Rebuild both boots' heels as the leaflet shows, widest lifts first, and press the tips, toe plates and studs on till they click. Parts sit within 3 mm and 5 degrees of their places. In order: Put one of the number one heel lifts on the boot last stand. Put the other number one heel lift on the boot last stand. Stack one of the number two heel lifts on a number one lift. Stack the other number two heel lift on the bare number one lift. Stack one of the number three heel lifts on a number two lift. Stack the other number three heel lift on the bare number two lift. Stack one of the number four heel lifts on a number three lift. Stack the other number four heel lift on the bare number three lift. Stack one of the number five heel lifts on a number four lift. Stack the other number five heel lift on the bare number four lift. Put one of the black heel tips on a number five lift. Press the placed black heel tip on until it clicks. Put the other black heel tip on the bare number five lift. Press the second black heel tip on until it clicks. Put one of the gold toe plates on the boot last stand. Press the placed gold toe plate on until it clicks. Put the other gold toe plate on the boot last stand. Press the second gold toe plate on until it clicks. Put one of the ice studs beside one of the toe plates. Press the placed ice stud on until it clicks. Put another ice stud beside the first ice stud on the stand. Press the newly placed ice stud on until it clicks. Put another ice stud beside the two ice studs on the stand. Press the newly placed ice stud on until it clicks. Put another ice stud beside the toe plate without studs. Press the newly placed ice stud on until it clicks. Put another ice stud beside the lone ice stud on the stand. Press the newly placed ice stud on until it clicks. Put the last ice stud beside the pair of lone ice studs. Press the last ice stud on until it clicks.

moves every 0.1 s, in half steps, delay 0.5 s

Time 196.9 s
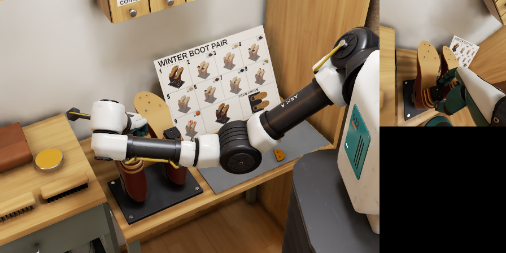C543 R450730482500600500526500597048t515515624i524578625m506578625r490541564l479540558e522699445

Rt500503500i500496500m500495500
Ri500499500m500499500
Rt501505498i499495499m500496499r500501499l501500499
R501498498t500502500i500499500m500499500r500501500l501500500
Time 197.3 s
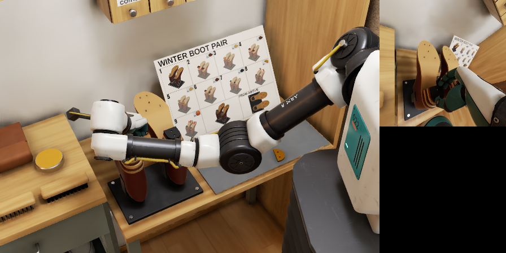C543 R450730482500600500526500597026t515526624i524567625m506567625r490540566l478539560e522699445

R501504498t501506499i499497499m500497499r500500499l500500499
R502512497t501510497i499495498m500495498r500500497l500500498
R502520497t500499500i500502500m500501500r500500501l500500501
R504528498t500497501l500500501
R506532499t499494502i501505502
